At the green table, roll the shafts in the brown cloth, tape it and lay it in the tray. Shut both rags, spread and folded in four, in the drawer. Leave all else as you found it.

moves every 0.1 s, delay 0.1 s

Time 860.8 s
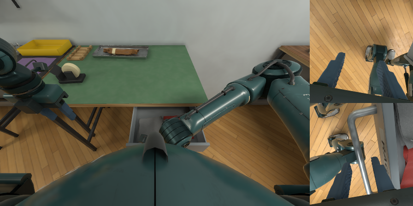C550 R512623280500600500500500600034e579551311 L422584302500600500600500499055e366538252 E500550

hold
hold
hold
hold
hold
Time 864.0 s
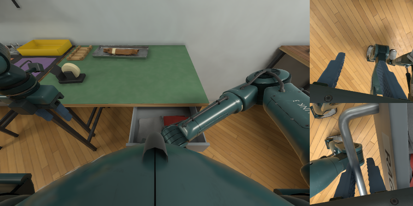C549 R513631282500600502500498600019e578556310 L420584302500600500600500499055e366538251 E500550

R499501519506500500500
R499501521506500500500
R500500521506500500500
R500500521507500500500
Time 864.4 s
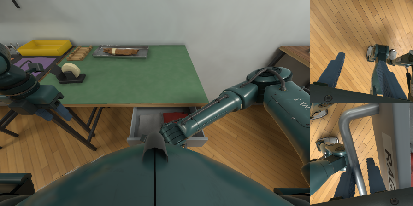C549 R512631289501599510500490599019e579554311 L420584302500600500600500499055e366538251 E500550

R500500520507500500500
R500500520506500500500
R499500520506500500500e498495501
R499500520507500500500e500494502
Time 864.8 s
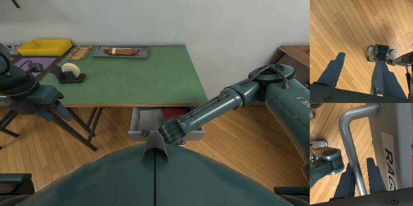C549 R513631298501598519500481598019e579552311 L420584302500600500600500499055e366538251 E500550

R499500520507500500500e500497501
R500500520507500500500e501496501
R500500520508500500500
R500500520508500500500
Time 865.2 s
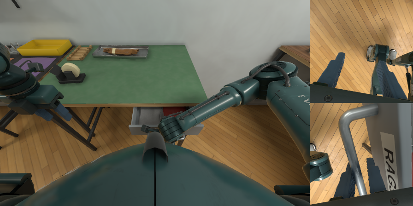C550 R513631306501596529499471596019e578551311 L420584302500600500600500499055e366538251 E500550

R499500519507500501500
R499500517506500501500
R500500513505500500500
R500500509
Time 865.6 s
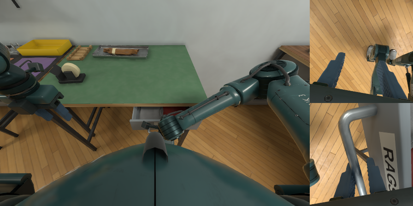C550 R512631313500592538500462592019e578550311 L420584302500600500600500499055e366538251 E500550

R500500505502501500500
R500500503
R500500501500500500500
hold
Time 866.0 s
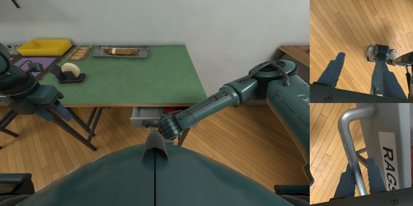C550 R512631315501591541500459591019e578550311 L420584302500600500600500499055e366538251 E500550

hold
R500499502501500500500
R500499505502500500500
R500499509504500500500
R500498513505500500500
R500498515506500501500
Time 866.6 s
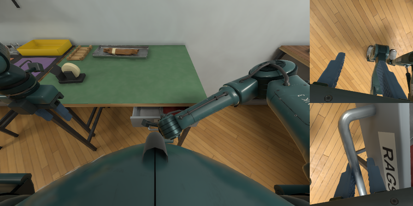C550 R512631317500590544500456590019e578550311 L420584302500600500600500499055e366538251 E500550

R500498515506500501500
R500498515505500500500
R500498515504500500500
R500498514503500500500
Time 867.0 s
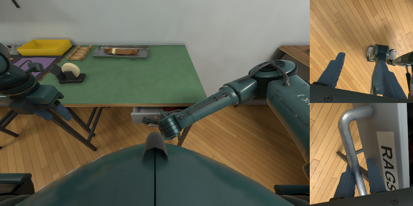C550 R512630324500586551500449586019e578550311 L420584302500600500600500499055e366538251 E500550

R500498513503500500500e499495501
R500498510
R500499506
R500499503
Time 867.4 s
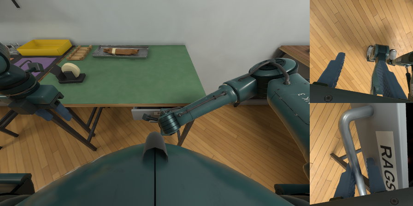C550 R513630328500584554500446584019e578549311 L420584302500600500600500499055e366538251 E500550

hold
hold
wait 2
R500499501
R500499502501501500500
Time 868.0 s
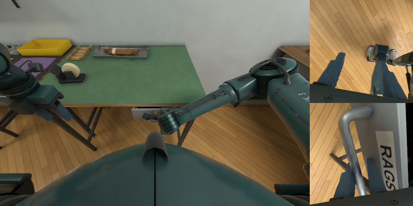C550 R513630329500584554500446584020e578549311 L420584302500600500600500499055e366538251 E500550

R500499503
R500499503
R500499503
R500499503
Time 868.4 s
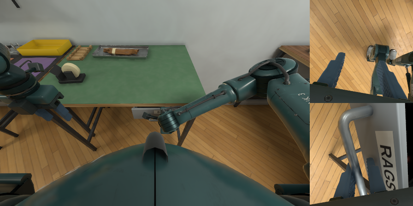C550 R513630330501584555500445584020e578549311 L420584302500600500600500499055e366538251 E500550

R500499503
R500499504
R500499504
R500499504
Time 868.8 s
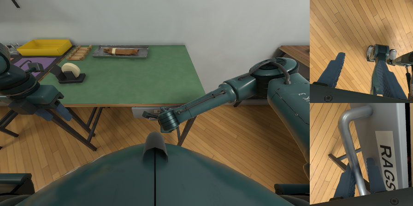C550 R513630331501584555500445584019e578549311 L420584302500600500600500499055e366538251 E500550

R500499504
R500499504
R500499504
R500499504
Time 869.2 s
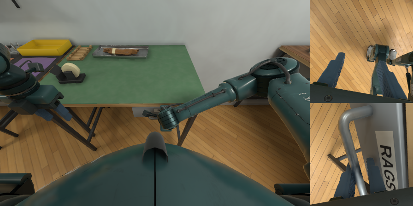C550 R513630333501584555500445584020e578549311 L420584302500600500600500499055e366538251 E500550

R500499504
R500499503
R500499503
R500499504
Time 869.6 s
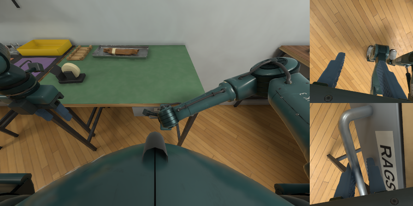C550 R513630334501584555500445584020e578549311 L420584302500600500600500499055e366538251 E500550

R500499504
R500499504
R500499504
hold
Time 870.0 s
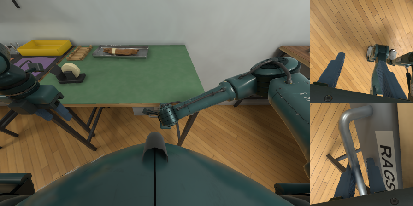C549 R513630335500584555500445584020e578549311 L420584302500600500600500499055e366538251 E500550

R500499504
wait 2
R500498500501501501504
R500496496501501501514
R500492491
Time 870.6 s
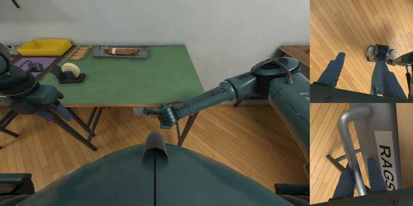C550 R513629335500583555501445583030e578549311 L420584302500600500600500499055e366538251 E500550

R500487489500500500505
R500480485e501486501
R502475482499501500504
R507474480497503501500
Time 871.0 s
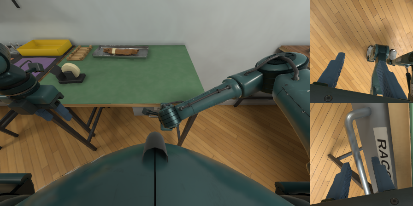C550 R513621329500584555501445584039e579544311 L421584302500600500600500499055e366538251 E500550

R513476479494506503505
R518477480491509504500
R521479480490510504505
R522479480490510504500
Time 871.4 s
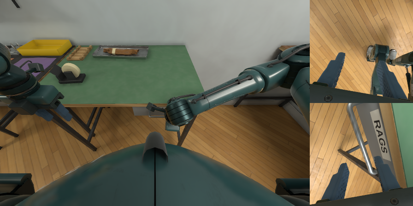C550 R520611320501589545514455588049e589538308 L420584302500600500600500499055e366538251 E500550

R522479480490510504505
R521479480490510505500e527485483
R521480480490511505504e527486481
R523482483490512504500
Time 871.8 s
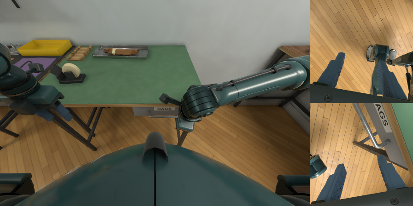C549 R529602311500595531531470590058e602533300 L420585302500600500600500499055e366538251 E500550

R524484487491513503500
R526486491492515502500
R527488493492516502505
R527489494493516502500
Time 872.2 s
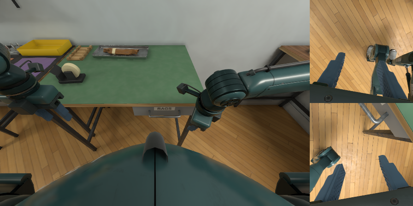C550 R540595306501598519551483584063e613531290 L420584302500600500600500499055e366538251 E500550

R526489494493516502503
R526489494493517502500
R526488494493517502503
R525489494493516502500
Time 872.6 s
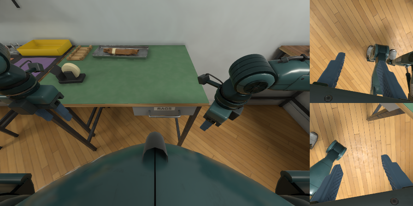C550 R551590303501600508571494570069e623531278 L420584302500600500600500499055e366538251 E500550

R523490495493514501500
R517492496495511501500
R511495497497507501500
R506498499
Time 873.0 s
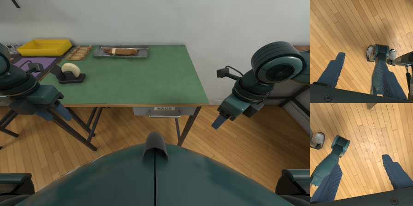C550 R559587301499600501582500557069e627532269 L420584302500600500600500499055e366538251 E500550

hold
hold
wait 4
R500500500500501500500
hold
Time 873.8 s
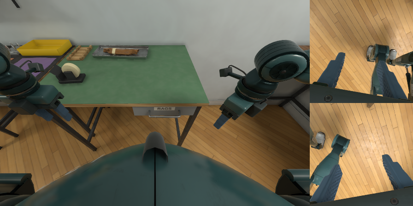C550 R559587301499600501582500557069e627532269 L420584302500600500600500499055e366538251 E500550

hold
hold
hold
hold
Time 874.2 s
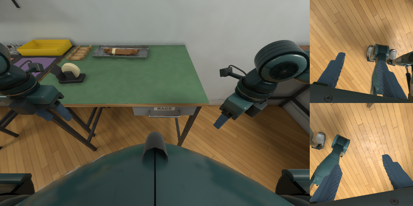C550 R559586301499600501583500556069e627532269 L420584302500600500600500499055e366538251 E500550

hold
hold
hold
hold
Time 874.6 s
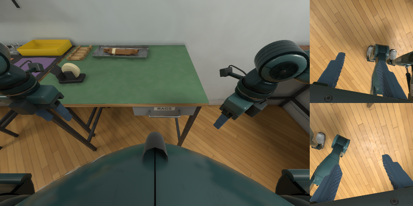C550 R559587301499600501583500556069e627532269 L420584302500600500600500499055e366538251 E500550

done
